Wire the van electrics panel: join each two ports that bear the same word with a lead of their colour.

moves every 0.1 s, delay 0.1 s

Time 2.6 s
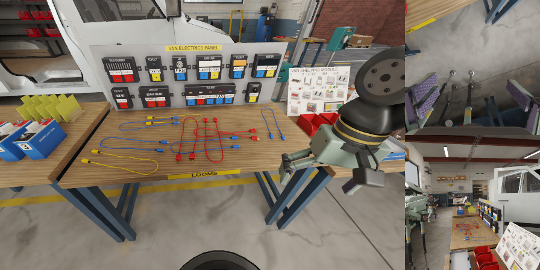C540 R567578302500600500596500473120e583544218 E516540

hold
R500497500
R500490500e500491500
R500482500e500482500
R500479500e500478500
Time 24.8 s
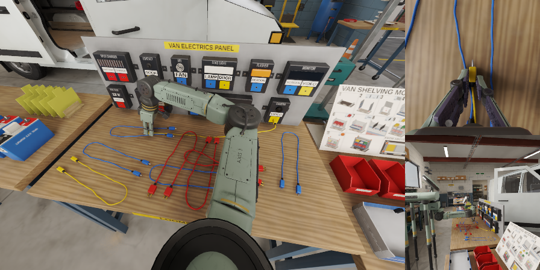C546 R438628384474597503511500599014e532576337 E508546

hold
hold
hold
R503487501
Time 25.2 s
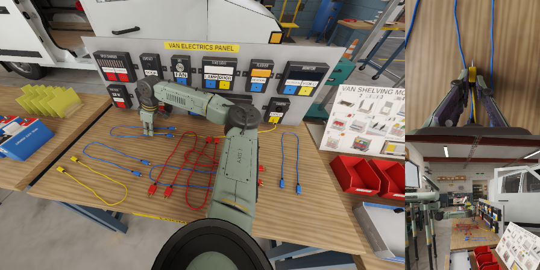C546 R438628384474597503511500599013e532576337 E508546

R507473501500501500500
R516462503500504500500e508480496
R524457505500507500500e515476492
R530451505500509500500e517474490
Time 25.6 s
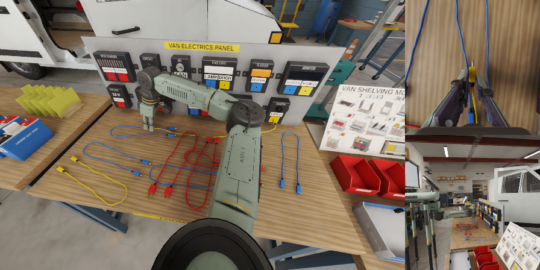C546 R440621385474596503512500599013e534571336 E508546

R532448504500510500500e518473488
R532448504500511499500e514473488
R532447503499513499500e512472487
R532446502499514500500e511471486
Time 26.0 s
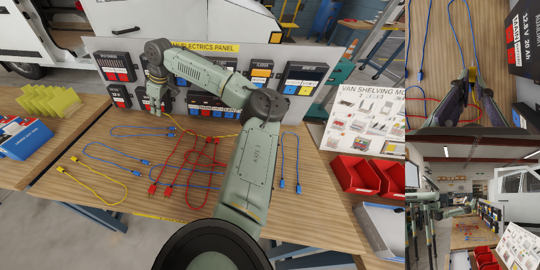C546 R455596387475596508528499596013e542559331 E508546

R532447501500514500500e512472484
R538454498500515500500e516475481
R546461495500516500500e523480477
R553474493500516500500e530488474
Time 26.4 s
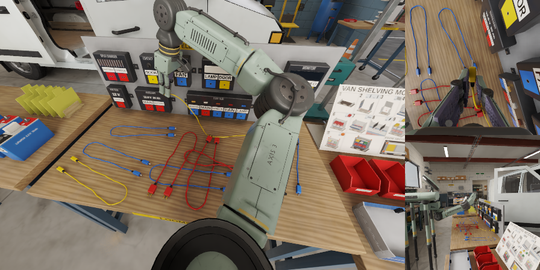C546 R468576387476596512546500589013e548547324 E508546

R557486491500516500500e535494471
R560495489500517500500e537499468
R561501487500518500500e536502466
R561504487499518500500e533503465
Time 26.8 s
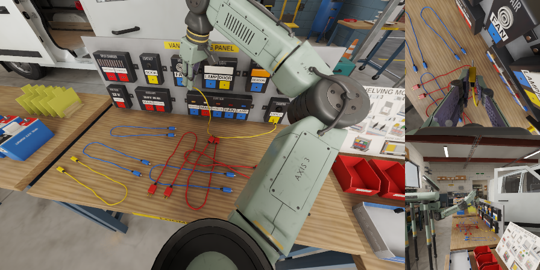C546 R495566383480596519569500573013e563544311 E508546

R561504488499517500500e529502465
R561504488499517499500e526503465
R560503488499518499500e522503466
R560503488499517500500e519503467
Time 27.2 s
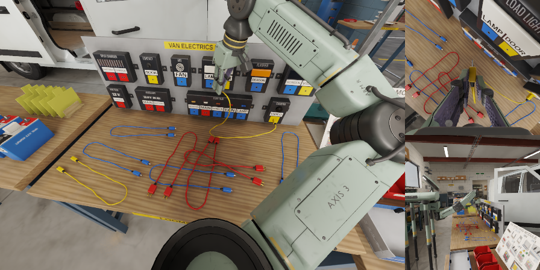C546 R522567377486596523586500551013e577546295 E508546

R562503487499517500500e518505467
R560503488500516499500e514503470
R561504488500516499500e512503471
R561504488500516499500e510504474
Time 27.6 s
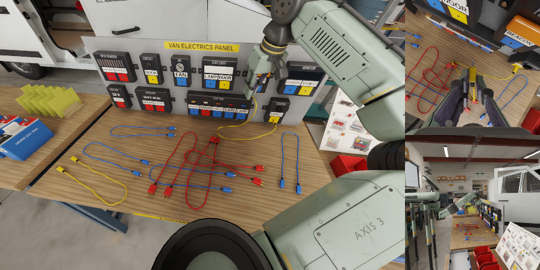C546 R549568372492596526596500528013e585548281 E508546

R561503488500515500500e508503477
R561503488500514500500e507504479
R561503488500513499500e505503482
R561504490500512499500e504503487
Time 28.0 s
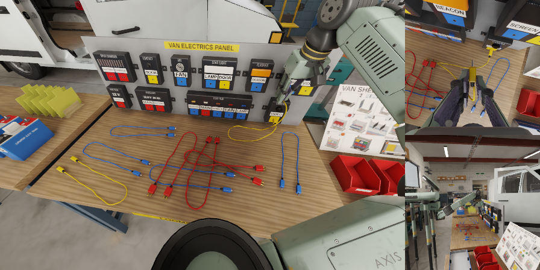C546 R576570367498596527600501505013e589550270 E508546

R559505494500510499500e502502493
R547508507500509499500
R533510521500507499500
R518509528500504499500
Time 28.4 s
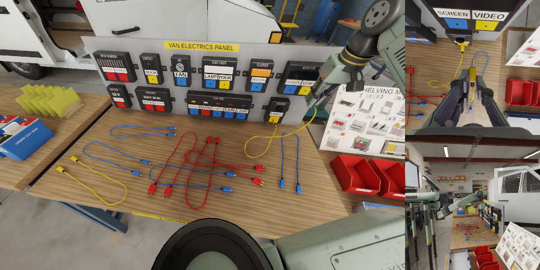C546 R600572365502596526599501489013e589551267 E508546

R507506526
R501502515
R499500506
hold
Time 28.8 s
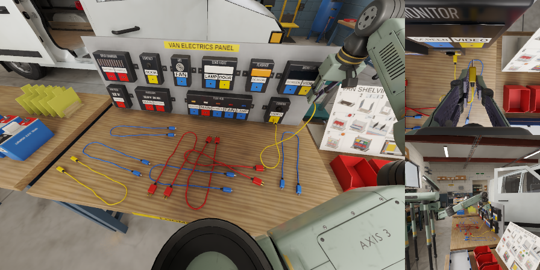C546 R606575374503597526599500485013e587552277 E508546

hold
hold
R499500500
hold
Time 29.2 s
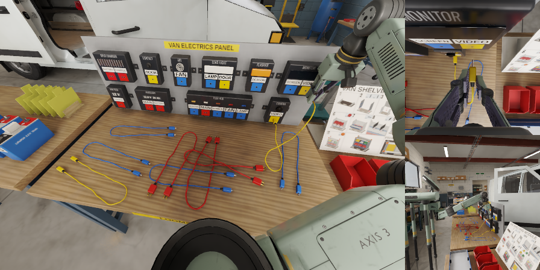C546 R606575375504596526599500485013e587552277 E508546

hold
R501500506
R502500512
R502500513
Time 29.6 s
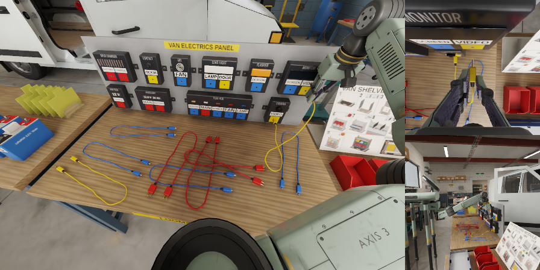C546 R606575376504596526599500486013e587552278 E508546

R502500511
R501500508501501500500
R501500507
R501500507e497497506
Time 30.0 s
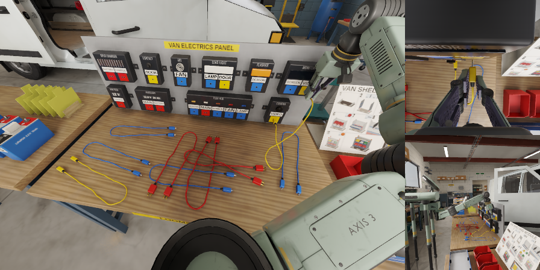C546 R606575380504596526599500485013e585552283 E508546

R501500508501500499500e497496505
R502501509
R502500508501500500500
R502501509502500500500
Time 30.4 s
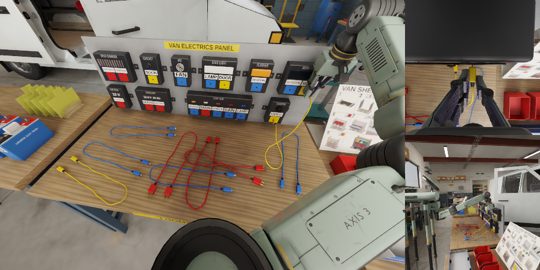C546 R607575383504596527599500485013e584551286 E508546

R502501510
R502501508
R502501508
hold
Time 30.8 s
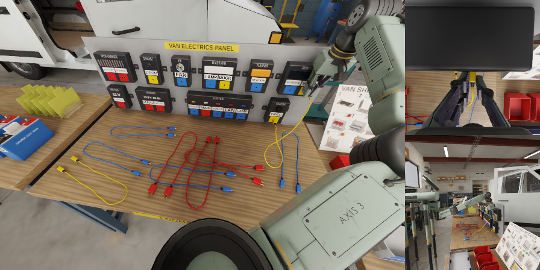C546 R607575385503596527599501485013e583551289 E508546

hold
R501501504502500499500
R500500501501500499511
R500500500
hold
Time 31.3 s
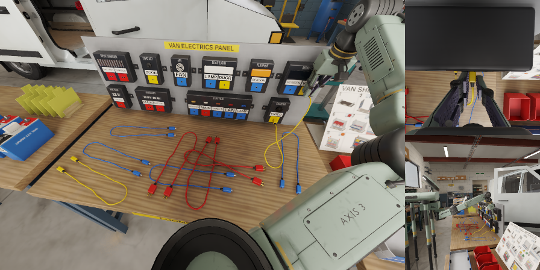C546 R607575384503596527599500485014e583551288 E508546

R500500501500500500500
R500498499500500500512
R499488495
R498478488500501500500
